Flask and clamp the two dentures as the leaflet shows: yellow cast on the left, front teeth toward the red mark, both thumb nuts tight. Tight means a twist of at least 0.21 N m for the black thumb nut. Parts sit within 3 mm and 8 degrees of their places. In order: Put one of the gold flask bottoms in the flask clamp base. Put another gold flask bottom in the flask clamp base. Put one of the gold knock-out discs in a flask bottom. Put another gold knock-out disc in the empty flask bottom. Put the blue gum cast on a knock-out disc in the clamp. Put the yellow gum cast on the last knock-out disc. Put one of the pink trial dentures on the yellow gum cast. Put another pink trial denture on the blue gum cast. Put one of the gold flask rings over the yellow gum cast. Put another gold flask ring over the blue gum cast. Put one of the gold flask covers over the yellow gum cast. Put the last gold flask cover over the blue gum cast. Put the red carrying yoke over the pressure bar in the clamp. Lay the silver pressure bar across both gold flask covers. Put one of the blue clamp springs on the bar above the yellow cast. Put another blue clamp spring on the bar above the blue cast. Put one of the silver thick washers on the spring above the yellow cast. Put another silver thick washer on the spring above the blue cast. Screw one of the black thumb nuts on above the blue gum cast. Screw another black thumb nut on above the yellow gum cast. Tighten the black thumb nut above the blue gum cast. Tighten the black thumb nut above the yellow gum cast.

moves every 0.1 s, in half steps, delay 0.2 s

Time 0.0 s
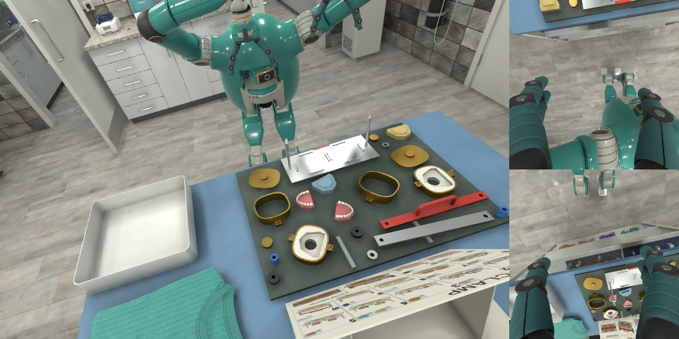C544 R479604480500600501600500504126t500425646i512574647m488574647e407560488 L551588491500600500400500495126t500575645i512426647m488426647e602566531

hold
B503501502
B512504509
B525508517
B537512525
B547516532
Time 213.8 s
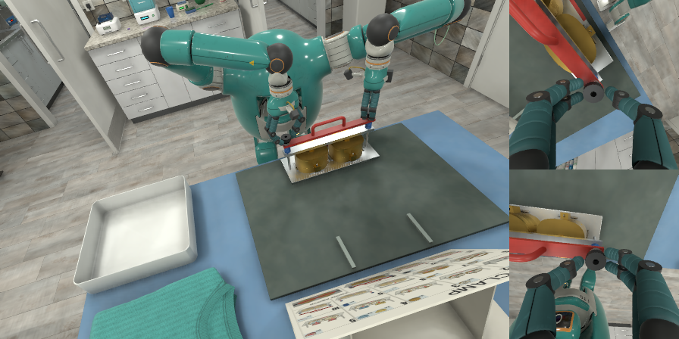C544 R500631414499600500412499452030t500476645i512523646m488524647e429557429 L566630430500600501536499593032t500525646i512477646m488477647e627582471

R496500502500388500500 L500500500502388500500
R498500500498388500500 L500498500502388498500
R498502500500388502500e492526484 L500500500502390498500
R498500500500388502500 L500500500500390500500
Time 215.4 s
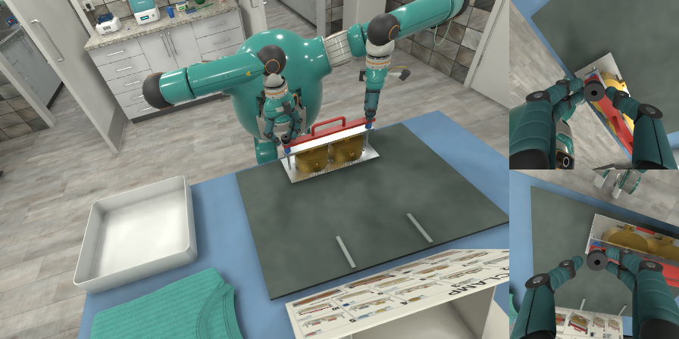C544 R499631412503600500579498562032t500475645i512524646m488524647e423580416 L566631430499600500478500403032t500525646i512476646m488477647e627580473

R502500500500390502500 L502500500502390500500
R504500500498388500500e510518492 L500500500502388500500e496492500
R504502500498388500500 L500500500502388500500
R502500502498388502500 L500500500502390500500
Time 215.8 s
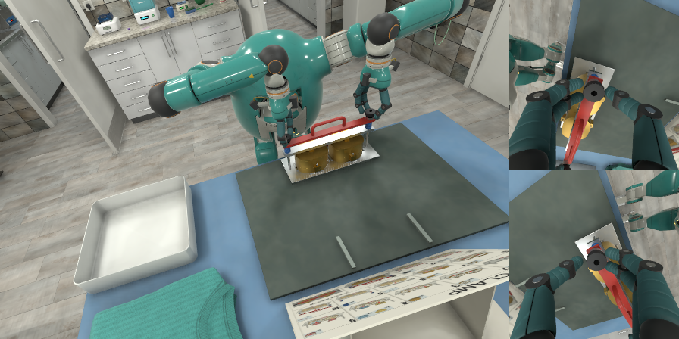C544 R499631412502600502508498600032t500475645i512524646m488524647e425586414 L566630430499600500556500417032t500525646i512476646m488477647e627579473

R502500502500388502500e506502498 L500500500502390500500
R504500502500388502500e506488502 L500500500502388500500
R502498502498398500500t500504500i500496500m500495500 L500500502500396500500t500495500i500504500m500504500
R500502502500434500500t500505500i500495500 L500500502500434500500i500505500m500505500
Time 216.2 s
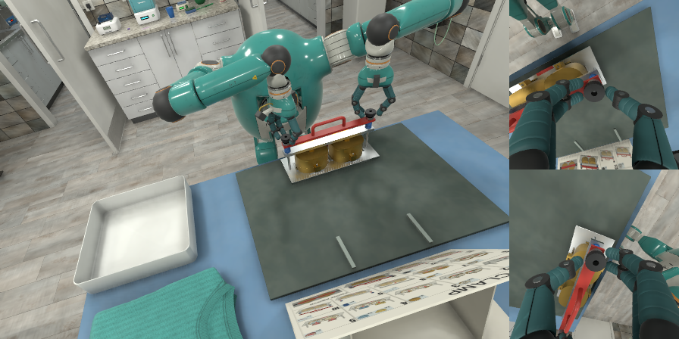C544 R500631412500600502432499573032t500475645i512524646m488524647e427589413 L566630430500600500599500485032t500525646i512476646m488477647e626578473

R500500500500474500500m500495500 L500500500500474500500t500494500m500505500
Rt500505500i500495500m500499500 Lt500500499i500505500m500505500
Rt500501500i500499500m500499500 Lt500500499i500505500m500501500
Rt500511496i500491497m500490497 Lt500497499i500501500
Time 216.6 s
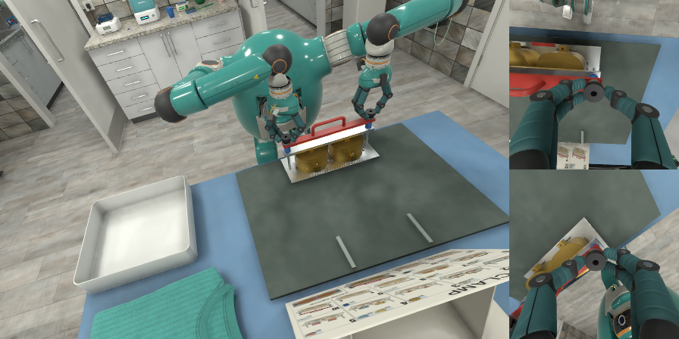C544 R500631413500600502409499541024t500480646i512520647m488521647e428590412 L566630430500600500597500525025t500523646i512481647m488481647e626578473

Rt500520491i500484494m500482493 Lt500485495i500507497m500509497
Rt500521490i500483493m500481493 Lt500474489i500515493m500518493
R500500500500508500500t500521491i500483494m500481493 L500500500500508500500i500516494
R500500498500546500500 L500500500500546500500t500477490i500515494e496494500
R498498498500586498500 L498498498500588500500t500476490i500516494m500518493
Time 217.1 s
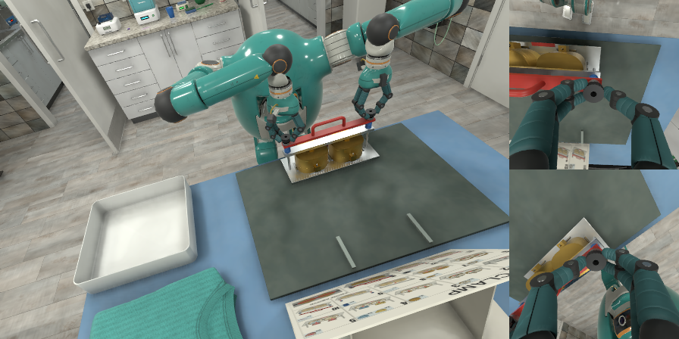C544 R500631413499600502409499542020t500482645i512519646m488519646e428590412 L566631430500600500597500524021t500520645i512483646m488482646e626578473

R498498496500608498500e488474510 L498498498498608500500t500475489i500517493m500520492
R498500496500610498500 L498500500498610500500t500473487i500518492m500521491
R496500498500612498500t500522490i500482493m500480492 L498500500498612500500t500471485i500521491m500523490
R496500498502612498500t500524488i500479492m500478491e488478510 L498498500500612500500t500469484i500522490m500524489
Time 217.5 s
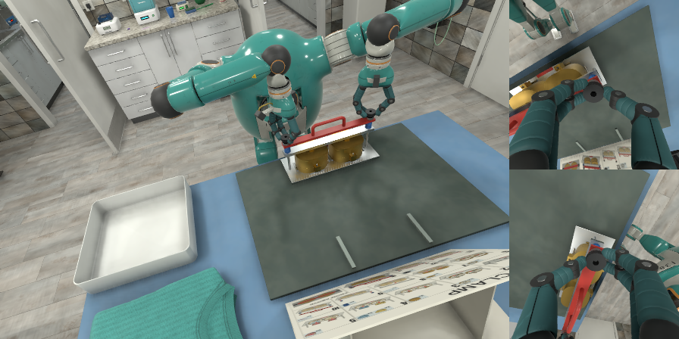C544 R500631413501600502451499587020t500482645i512519646m488519647e426587414 L566631430500600500593500463020t500520645i512483646m488482646e626578474

R496500498502612500500t500527486i500477491m500475490 L498498500500612500500i500521491e500500500
R496500500500612500500t500528485i500476490m500474489 L496498500498612500500
R496500500500612498500 L496498500498612500500
R496500500500612498500e492476512 L496498502498612500500
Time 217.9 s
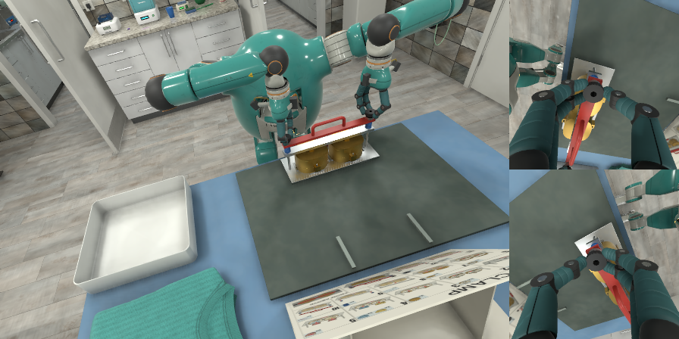C544 R499631413502600501540498591020t500482644i512519646m488519647e424580416 L566631430500600500526500403020t500520645i512484646m488483646e626579473

R496500500500610500500 L496498502500612500500
R496500502500610500500e498470514 L498498502500612500500
R496500502500612498500 L498498502500612502500
R498500502500612498500 L498500502498610502500
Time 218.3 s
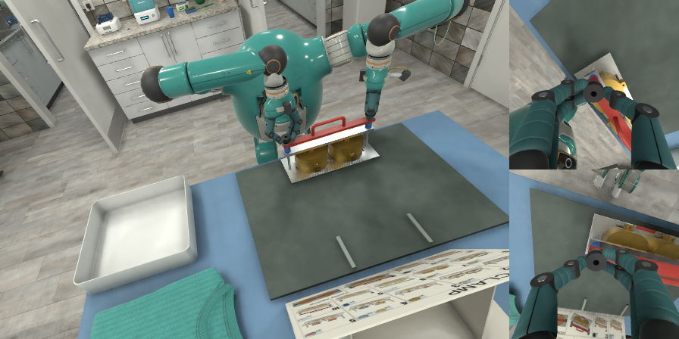C544 R499631413503600499591498542019t500482644i512519646m488519647e423577418 L566631430499600500455500411020t500520645i512483646m488483646e627580473

R498500502502612500500e504470516 L498498502498612500500e500500502
R498500502502612500500 L498498502498612500500
R498500502500610500500 L498498502498610500500
R500500502500612500500e510470516 L498498502500612502500
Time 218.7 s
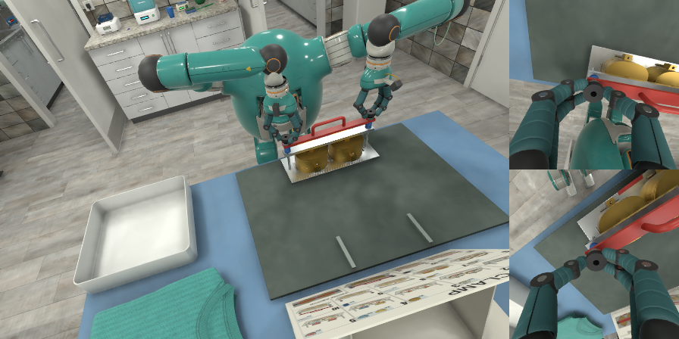C544 R499631414502600498588497453019t500482644i512519646m488519647e424569422 L566631430499600500402499482020t500520645i512483646m488483646e627580472

R500500502502612500500 L500498502500612500500
R500500500502612500500e512468518 L500498502498612500500
R500500500500610500500 L500500502498612502500
R500500500500612500500 L500500502500612502500
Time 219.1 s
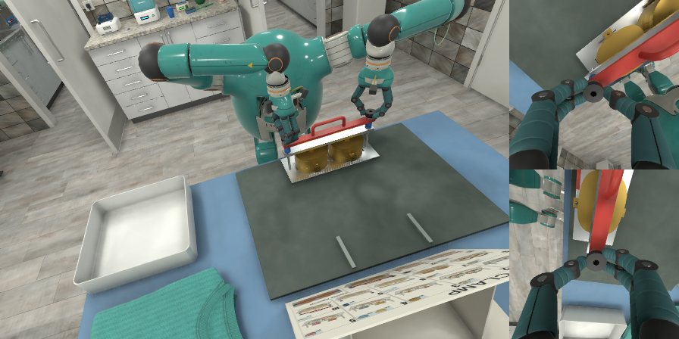C544 R499631414500600498536498407019t500482644i512519646m488519646e425565424 L566631430499600501414499551020t500520645i512483646m488483646e627581472

R500500500500612498500e512472520 L500498502500612500500e500498500
R500500500500612500500e510480514 L500498502500612500500
R500500498500612500500 L500500502498610500500
R500500498502612500500 L500500500498610500500
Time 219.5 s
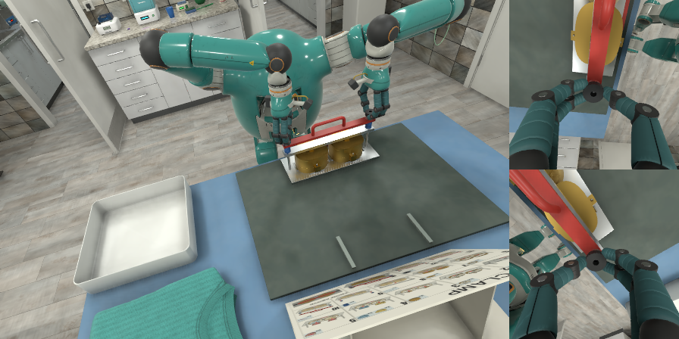C544 R500631414499600498456498410019t500482644i512519646m488519646e428559428 L566631430500600501479499598020t500520645i512483646m488483646e627581471

R500500498502612498500 L500498500500612500500
R500500498500604500500 L500498500500604500500
R498500498500566500500 L500498500500566502500e500500502
Rt500526487i500478491m500477490 L500498500500524500500
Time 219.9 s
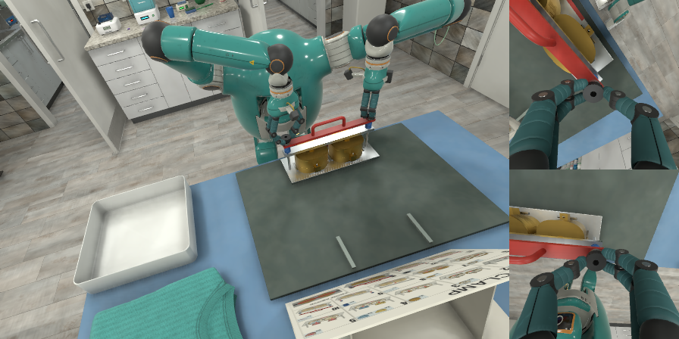C544 R500631413499600501404499472019t500482644i512519646m488519646e430555430 L566631430501600501557499582020t500520645i512483646m488483646e627582471

Rt500520491i500483493m500481492
R498500500500500500500t500523490i500481493m500479492 L498498500500500500500
Rt500526487i500479491m500477490
Rt500521491i500483494m500482493 Lt500477490i500517493m500518493
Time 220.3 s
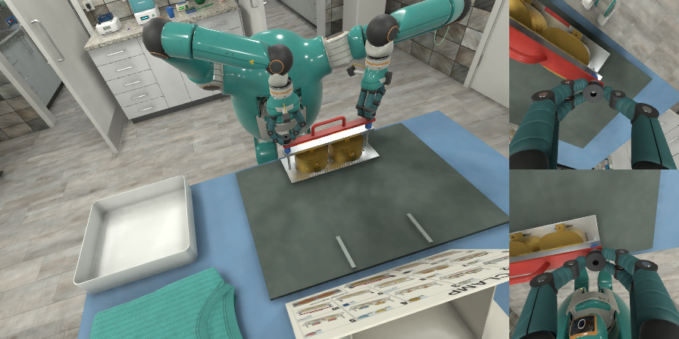C544 R500631413499600501400499491020t500481645i512518646m488518646e431554432 L566631430501600501572499570020t500520645i512483646m488482646e627582471

Rt500507497i500494498m500494498 Lt500492497i500506498m500507498
Rt500499500i500501500m500501500 Lt500501500i500499500m500499500
Rt500498500i500502500m500502500 Lt500502500i500498500m500498500
Rt500498500i500504500m500503500 L500500500t500502500i500497500m500497500
Rt500498500m500503500 Lt500502500i500497500m500497500
R500500500
hold
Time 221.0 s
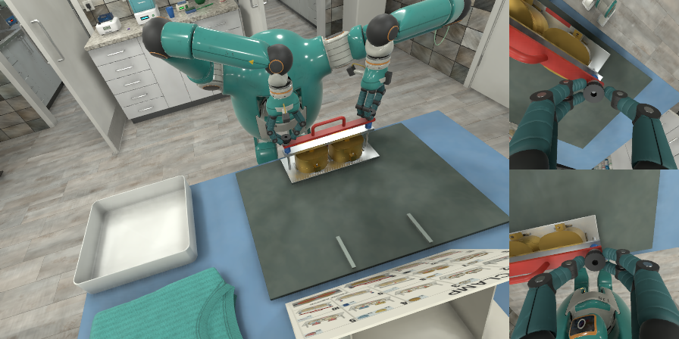C544 R500631413499600501400499491025t500478645i512521646m488521647e431553432 L566631430500600501572500570026t500523645i512481646m488480647e627582471

R500500500500492500500m500501500 L500500500500492500500i500498500m500498500
R500500502500454500500t500499500i500501500m500501500 L500500500500454500500i500498500
R500500504500414500500t500498500e490520484 L500500500502414500500i500498500
R498500502500394500500m500501500 L500500500502394500500t500501500
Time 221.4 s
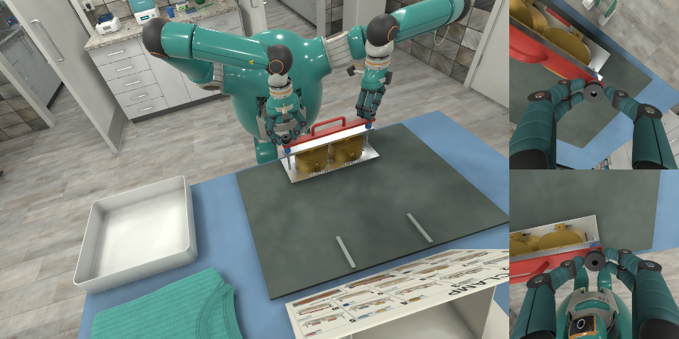C544 R500631413499600501401499484029t500477645i512523646m488523647e430555431 L566631430500600501567500574030t500524645i512478646m488477647e627582471

R498500502498390502500 L500500500502390500500e498492504
R498500502498390502500 L500500500502388500500
R498500502500388500500e488524484 L500500500500388498500i500499500
R496500500500388500500 L500500500502388498500
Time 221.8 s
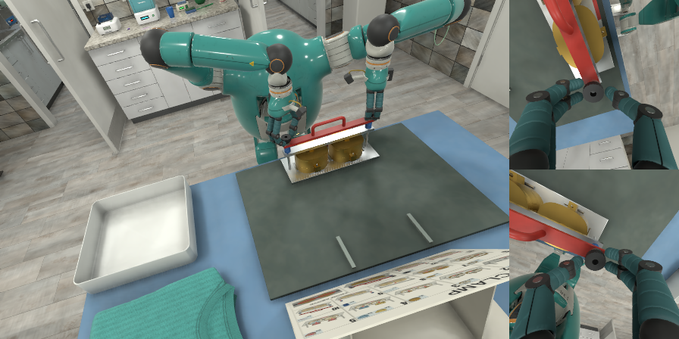C544 R500631414498600499432498426031t500475645i512523646m488524647e428559428 L566631430499600501507499600032t500525645i512477646m488476647e627582471

R496498500500388502500 L498500500502388500500
R498500500500390502500e490526484 L500500500502388500500
R498500498500390500500 L500500500500388500500
R498500498498390500500 L500500500500388500500
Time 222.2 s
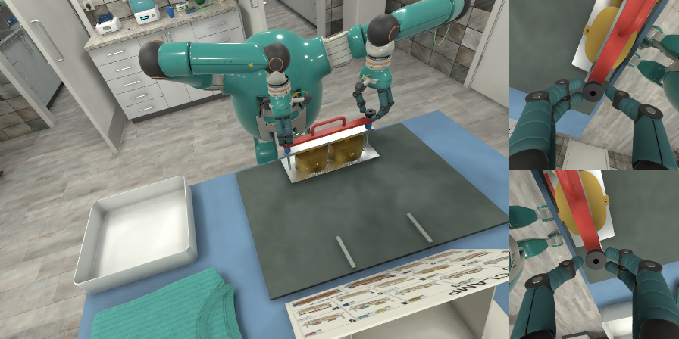C544 R499631414499600498508498400032t500475645i512524646m488524647e426565424 L566631430499600501431499573032t500525645i512476646m488476647e627581472

R498502498500390502500e492526486 L500500500502390500500e496492504
R498500498500388502500 L500500498502388500500
R500500498500388500500 L500498498502388500500
R500500496498390500500e496526488 L500500500502390498500
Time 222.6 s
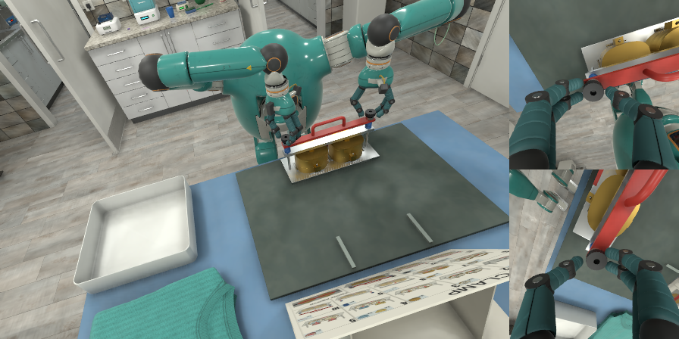C544 R499631413501600498578498437032t500475645i512524646m488524647e424571421 L566631430499600501400499499032t500525645i512476646m488476647e627581473

R500500496498390502500 L500500500502390498500
R500500498498390502500 L500500500500390500500
R502500498500388502500e502524488 L500500500500388500500e500494506
R502500498500388502500 L500500500502388500500
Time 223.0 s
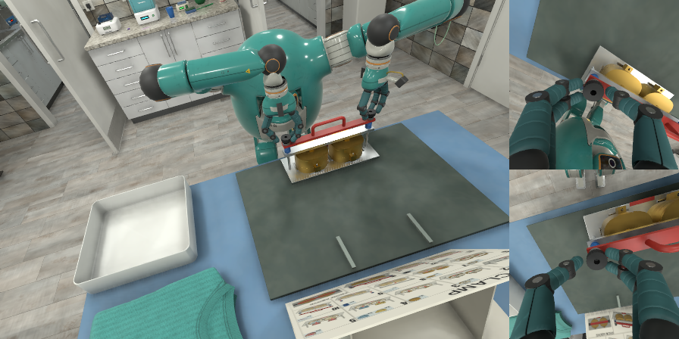C544 R499631413503600499597498524032t500475645i512524646m488524647e423578417 L566631430499600500440499420032t500525645i512476646m488476647e627580473

R502500498500388502500 L500500500502388500500
R504500498498390500500e506524490 L502500500502388500500
R504500498498390500500 L502500500502390500500
R502500500500388502500e510518492 L500500502502388500500e498492502
